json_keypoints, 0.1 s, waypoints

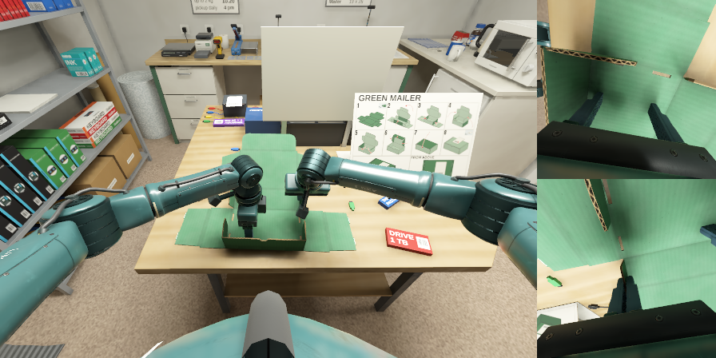R 571 -100 64, 42 -1 -91, 2 100 0, 3. L 499 51 15, 0 0 -100, 100 -2 0, 79. Base. Head 0 43. Camera 110 0 561, 73 0 -68, 0 -100 0
{"right": {"points": [519.9, -98.8, 172.7, 570.3, -111.3, 63.9, 570.8, -88.3, 63.9]}, "left": {"points": [499.2, 50.6, 134.8, 548.4, 49.8, 14.7, 449.5, 51.8, 15.0]}, "base": [0.0, 0.0, 0.000], "head": [0.000, 0.749]}

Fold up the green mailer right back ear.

{"right": {"points": [482.6, -98.5, 159.3, 546.9, -111.6, 58.1, 547.2, -87.5, 58.1]}, "left": {"points": [501.1, 52.9, 122.8, 550.0, 53.3, 2.4, 450.5, 53.0, 3.1]}, "base": [-0.1, -0.3, 0.000], "head": [-0.010, 0.747]}
